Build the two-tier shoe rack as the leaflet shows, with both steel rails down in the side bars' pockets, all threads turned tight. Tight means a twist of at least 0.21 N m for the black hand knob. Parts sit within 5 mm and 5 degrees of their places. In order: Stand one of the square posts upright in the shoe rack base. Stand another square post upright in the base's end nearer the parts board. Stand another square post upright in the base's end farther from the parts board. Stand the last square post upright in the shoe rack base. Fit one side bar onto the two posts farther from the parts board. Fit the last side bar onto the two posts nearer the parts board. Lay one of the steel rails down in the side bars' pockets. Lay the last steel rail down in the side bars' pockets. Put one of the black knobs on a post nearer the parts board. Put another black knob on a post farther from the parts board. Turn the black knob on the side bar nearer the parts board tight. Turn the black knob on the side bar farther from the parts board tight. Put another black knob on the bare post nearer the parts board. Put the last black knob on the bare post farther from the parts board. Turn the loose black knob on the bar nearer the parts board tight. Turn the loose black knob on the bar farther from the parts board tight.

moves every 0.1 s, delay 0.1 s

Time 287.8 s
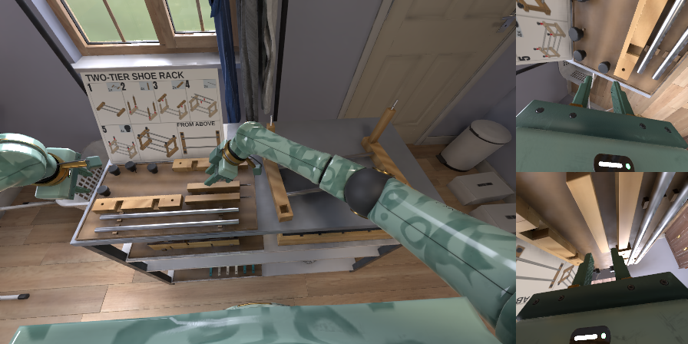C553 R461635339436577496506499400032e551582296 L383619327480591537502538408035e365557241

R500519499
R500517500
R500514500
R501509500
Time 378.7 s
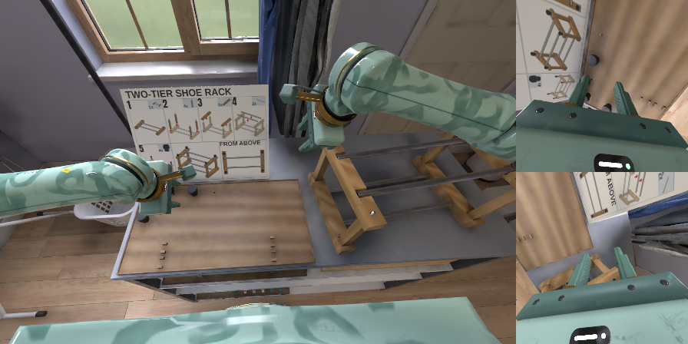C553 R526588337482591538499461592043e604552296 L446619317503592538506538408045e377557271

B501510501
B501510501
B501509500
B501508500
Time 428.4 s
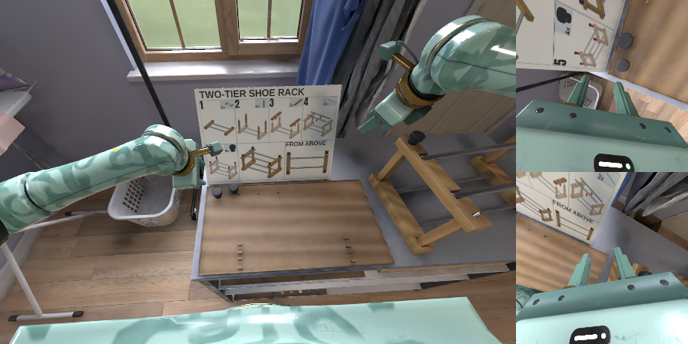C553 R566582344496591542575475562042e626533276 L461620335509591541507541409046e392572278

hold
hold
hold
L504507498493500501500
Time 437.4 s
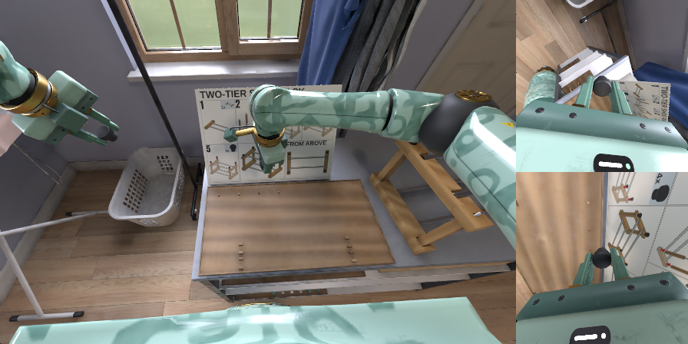C553 R509612339497599515451486586030e579550308 L422579332513592536559463572031e368543258

R540472504507447491500 L530499502
R539472504507448490500 L530499501
R538474504507449490500 L529500501
R538474504508450489500 L530500501
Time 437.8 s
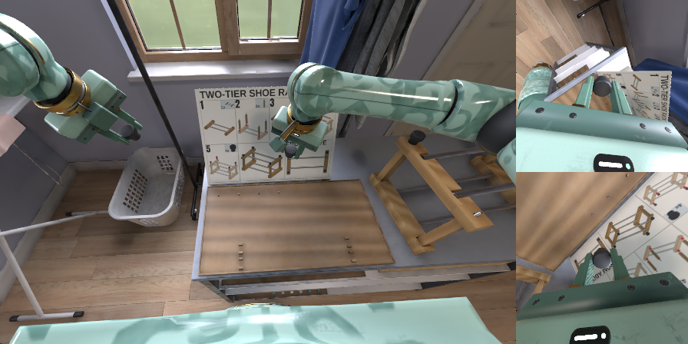C553 R525601341495597522404489527030e596546302 L435579333513592536559463572031e373543267

R537475504508451488500 L530499501
R535475504508453488500 L530499501
R535475504508454487500 L530500501
R534476503508455487500 L529500501
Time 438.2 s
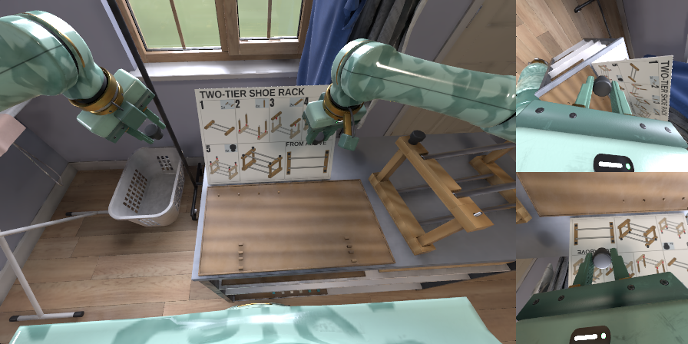C553 R540591343493595530409506460030e609544294 L447579334513592536559463572031e379544277

R534476503508456486500 L525499501
R532477503508458486500 L521499501
R528480503507463487500 L517499501
R522485502505472489500 L513500500
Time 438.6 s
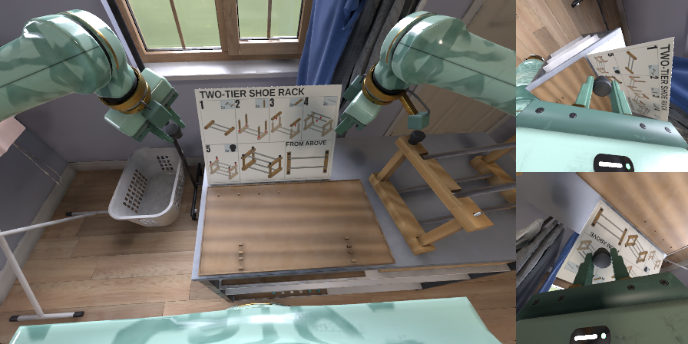C553 R554581344491593536449527418030e618542285 L456579334513592536559463572031e385543283

R512491501503484494500 L507500500
hold
hold
R500500500500500499500
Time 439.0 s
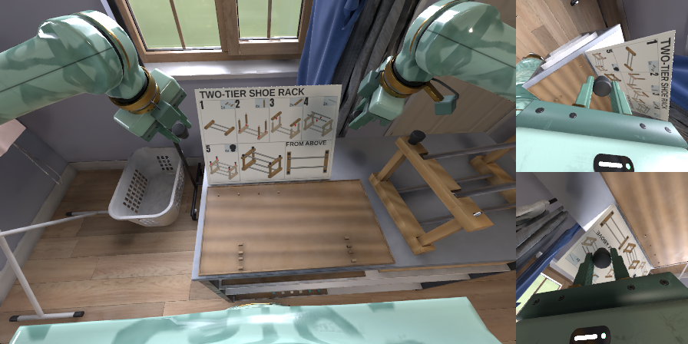C553 R557579344491593537463531413030e620542283 L458579334513592536559463572031e386543284

hold
R500499499
hold
B499498500
B499495500
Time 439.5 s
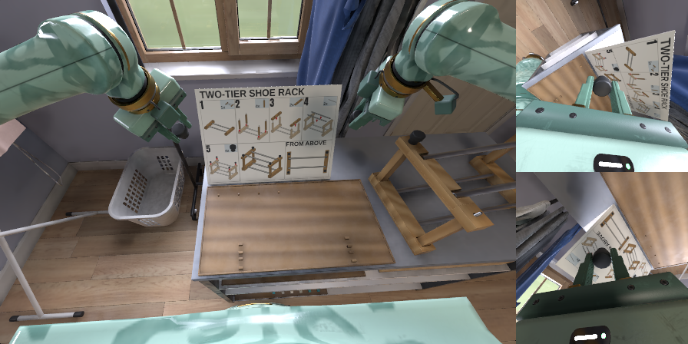C553 R557579344492593537463532413030e620542283 L458579334513592536559463572031e386543284

B498490500
B497486500
B495482500
B494478500
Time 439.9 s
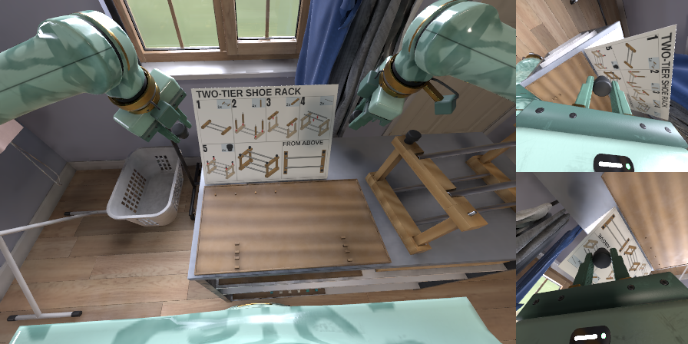C553 R557579344492593537463532412030e621542283 L458579334513592536559463572031e387543284

B493475500
B493471500
L501499500 B492467500
R501500500 B491464500
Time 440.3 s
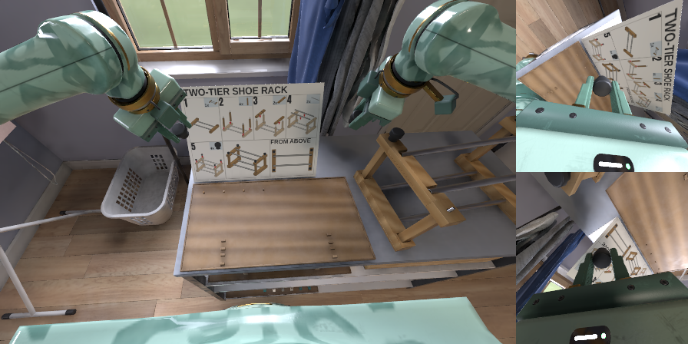C553 R557579344492593537463532413030e622542283 L458579334513592536559463572031e388543284

B490462500
L500499499500499500500 B489459500
B488456500
B488454500
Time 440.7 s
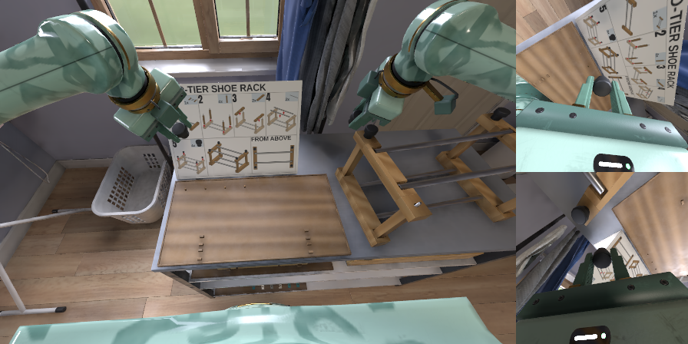C553 R557579344492593537463532413030e622542283 L458579334513592536558463572031e389543284

B488452500
B487450500
B486447500
B486446500
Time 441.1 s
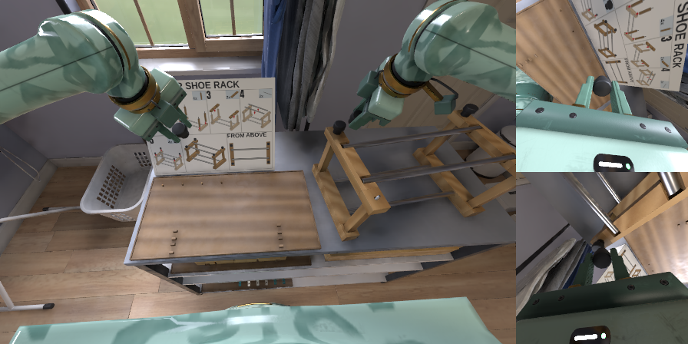C553 R557579344492593537463531412030e623542283 L459579334513592536558463572031e390543284

B486446500
B486445500
B486445500
B486445500
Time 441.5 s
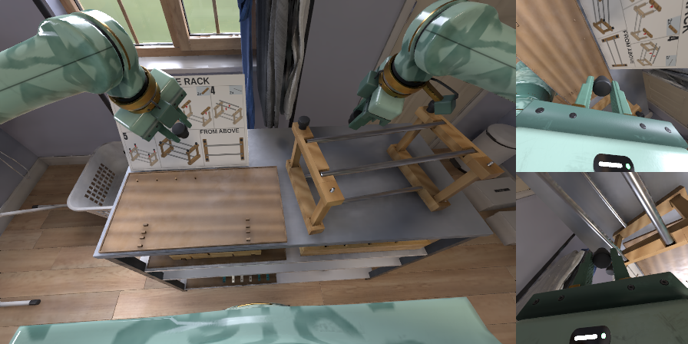C553 R557579344492593537463532413030e623542283 L458579334513592536558463572031e389543284

B486446500
B486447500
B486446500
B486448500
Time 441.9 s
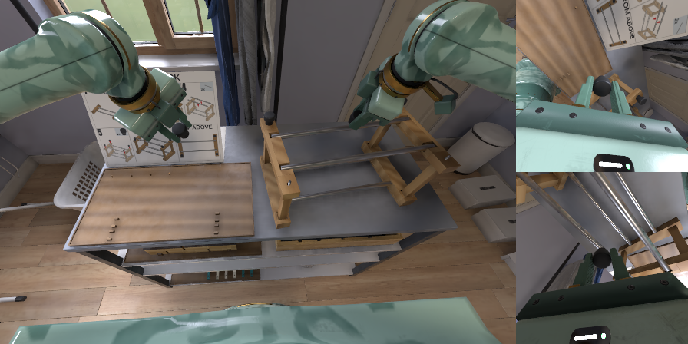C553 R557579344492593537463532413030e622542283 L458579334513592536558463572031e389543284

B487449500
B488452500
B488453500
B488456500
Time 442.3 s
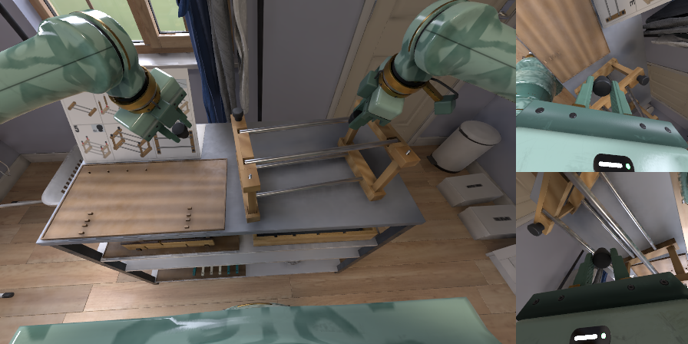C553 R557579344492593537463532413030e622542283 L458579334513592536558463572031e389543284

B489459500
B490462500
B491464500
B492468500
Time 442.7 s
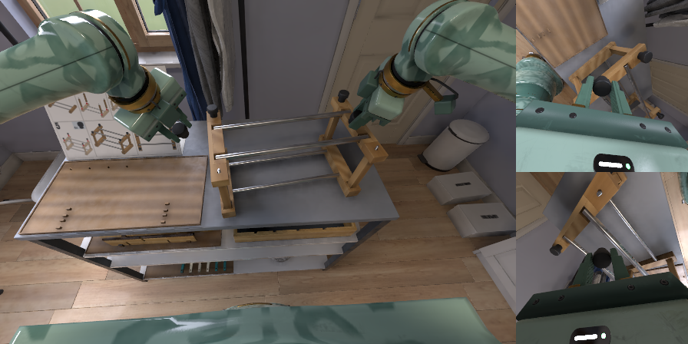C553 R557579344492593537463532413030e621542283 L458579334513592536558463572031e388543284

B493471500
B493475500
B494478500
B496482500
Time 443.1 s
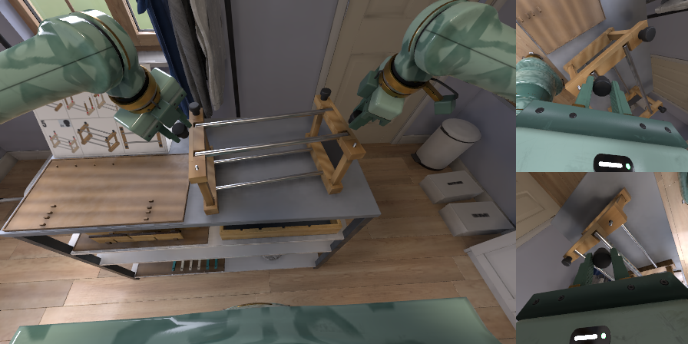C553 R557579344492593537463531412030e620542283 L458579334513592536558463573031e387543284

B497486500
B497490500
B498495500
hold
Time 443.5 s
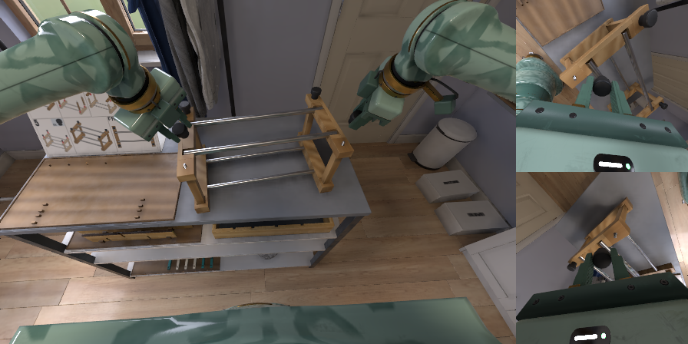C553 R557579344492593537463531412030e620542283 L458579334513592536558463573031e386543284

hold
hold
hold
hold
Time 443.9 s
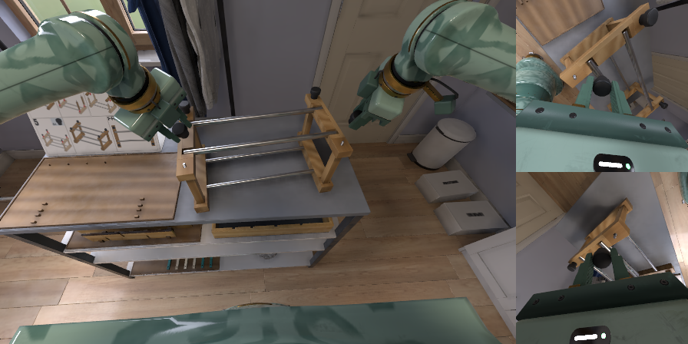C553 R557579344492593537463531412030e620542283 L458579334513592536558463572031e386543284

hold
hold
R497503497489500497500 L496503497489500504500
R495506494477500495500 L493506494478501508500
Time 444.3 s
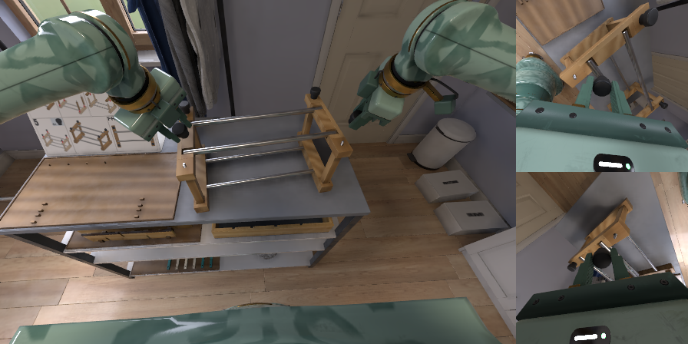C553 R556580344493594532464527411030e618541286 L458580334511594532559468574031e387542286

R494506495474500494500 L491506494474501509500
R495505496478500495500 L492504494477501507500
R497502496486501497500 L495501495486500505500
L499500497495500502500
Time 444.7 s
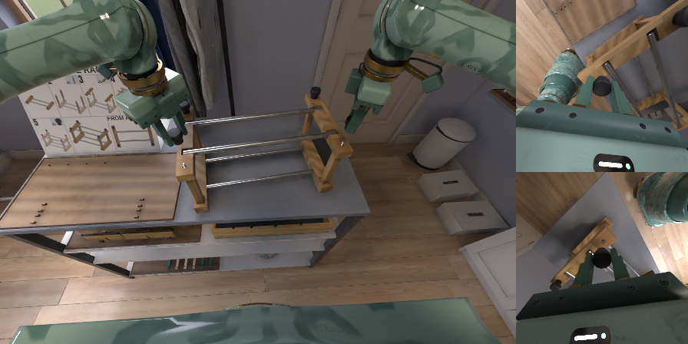C553 R554582342500600501464501407030e609537294 L455582332501600501562499579031e394535291

R500499498499500499500
L500500499500500500500
hold
hold
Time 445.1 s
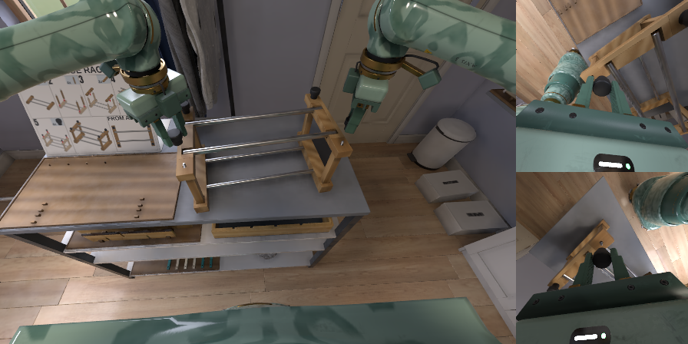C553 R554582342500600500464500407030e608536295 L455582332500600500562500579031e394535291

hold
R502513500500499501500 L502510489500501500500
R502525501499499502500 L504521480500501501500
R502526500 L504524481
R501518500500500501500 L503519488
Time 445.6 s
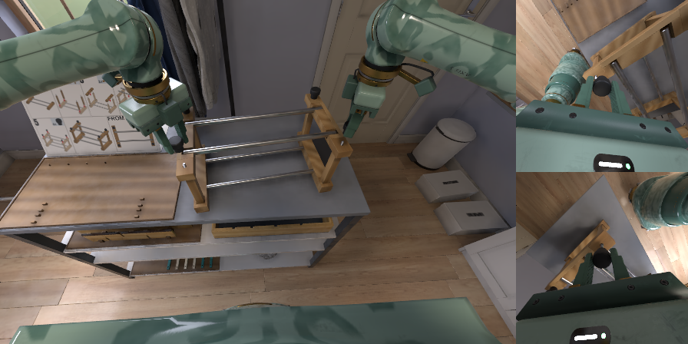C553 R555588342499600499465498406030e609541294 L456588327499600500562500578031e393538290

R500512500 L501515494
R499509500 L500512498
R500506499 Le501508500
L500502500
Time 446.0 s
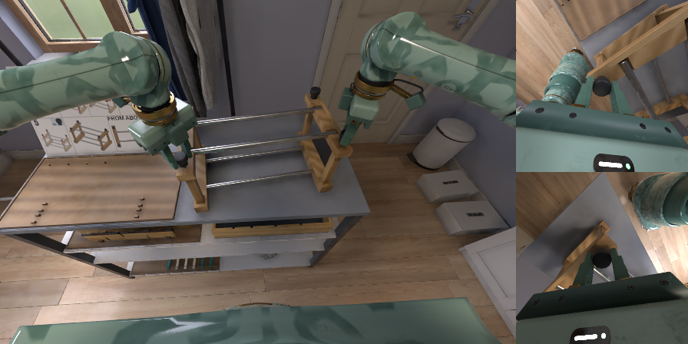C553 R555594342498600499465498406030e609544294 L456594325499600500562500578031e392542290

hold
R500499500
R500499500500504500500 L500499499499504500500
R500500500501524499500 L500500499499524500500
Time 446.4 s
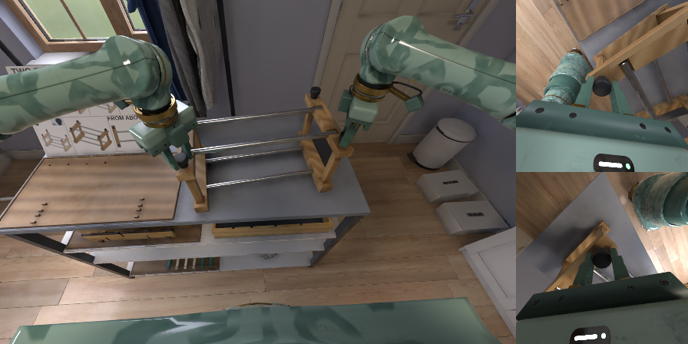C553 R555594342498600499465498407030e609544294 L456594325499600500563500578031e392543290

R501501500501546498500 L500501499500546500500
R501502500501557498500 L499502499500558500500e501518498
R501503500501561499500 L499503500500562500500
R501503500501562499500 L499503500500562501500
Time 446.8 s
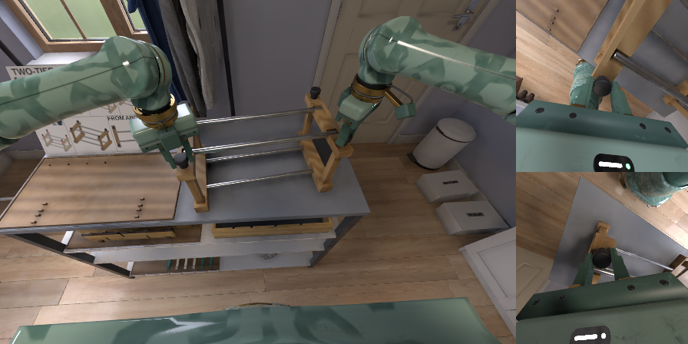C553 R555594342499600500415499447030e609540294 L456594325500600500597500524031e393549289

R501503500500563499500 L499503500500562501500e505520499
R501503500500562500500 L499503500500562501500
R501503500500563500500 L499504500500563501500
R501503500500561500500e499486501 L499504500500561501500e507520498
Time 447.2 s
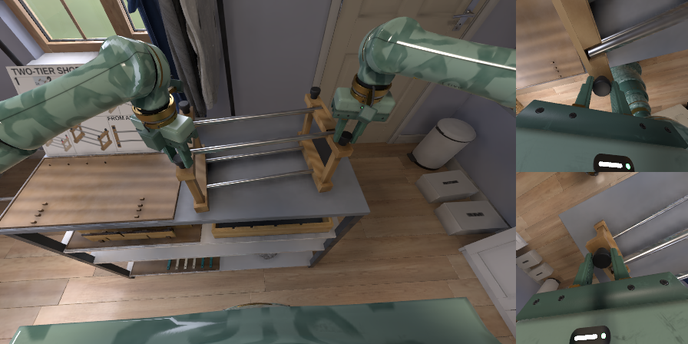C553 R555594342500600501406499533030e609535294 L456594325501600500579499439031e395555289

R500503500500562500500 L499504500500562501500e508521498
R500503500500562501500 L499504500500562501500e505514498
R500503500500563501500 L500504501501563501500e502506499
R500503500500563501500 L500504501500563500500e500503499
